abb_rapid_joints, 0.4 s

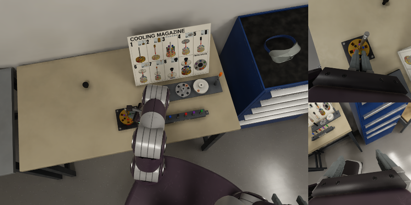R joints 94 23 19 136 57 45 12, 180 -363 249, 61 30 -73, 33 -94 -10, 94. L joints 16 19 74 85 -99 35 -3, 289 386 91, -5 57 -82, 100 9 0, 9. Torso joints 865. Base. Camera -31 126 1396, 31 13 -94, 40 -92 0
T_ROB_R: MoveAbsJ [94.1,22.5,18.9,135.6,57.4,44.6,12.2], vmax, fine, tool0;
T_ROB_R: g_MoveTo 94.0;
T_ROB_L: MoveAbsJ [16.1,19.5,74.0,85.3,-99.1,34.9,-2.5], vmax, fine, tool0;
T_ROB_L: g_MoveTo 8.9;
Set_torso [865.2];
Set_base [0.0,0.0,0.0];

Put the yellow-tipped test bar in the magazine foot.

T_ROB_L: MoveAbsJ [16.1,21.5,75.0,82.9,-100.1,35.0,-1.4], vmax, fine, tool0;
T_ROB_L: g_MoveTo 0.1;
